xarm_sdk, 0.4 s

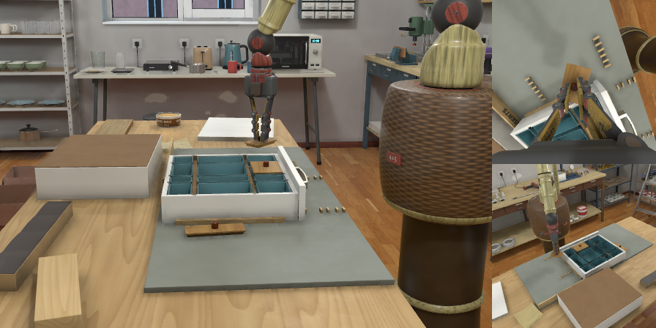R 425 -371 129, -1 -1 -100, -70 71 0, 13. Base. Camera 1140 1201 509, -38 -89 -27, -92 39 0
arm.set_servo_cartesian([424.6, -370.8, 129.3, -179.9, -0.8, -135.2])
arm.set_gripper_position(85)
base.move(0.0, 0.0, 0.0)

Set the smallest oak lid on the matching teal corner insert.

arm.set_servo_cartesian([505.0, -303.5, 143.7, -180.0, -0.3, -124.2])
arm.set_gripper_position(2)
base.move(0.1, 0.1, 0.0)
